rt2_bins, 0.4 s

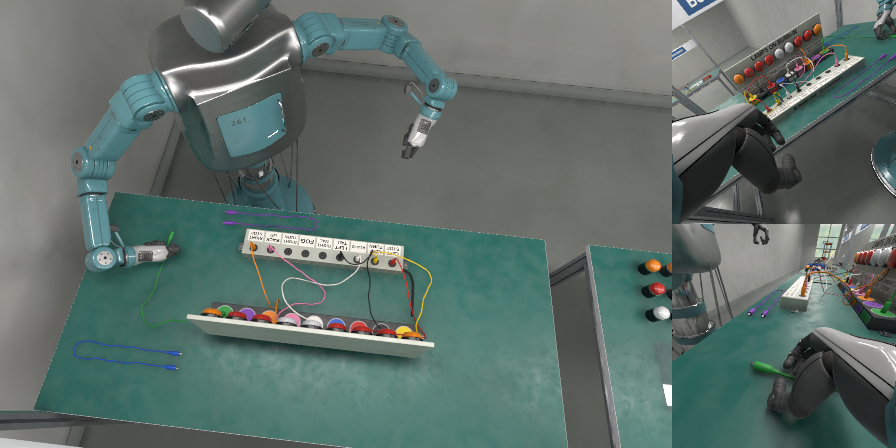R 218 -396 -1, -45 40 -80, 65 76 1, 10, tips 17 29 106, 18 65 108, 6 44 74. L 370 398 189, -17 -20 -96, -77 64 0, 10, tips 18 -29 106, 18 -64 107, 7 -44 75. Base. Camera 912 -203 1293, -35 23 -91, 49 87 3

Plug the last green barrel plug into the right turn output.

0 127 129 124 128 128 128 231 128 128 128 128 127 128 128 128 128 128 128 128 128 128 128 229 128 128 128 128 128 128 128 128 128 128 128 128
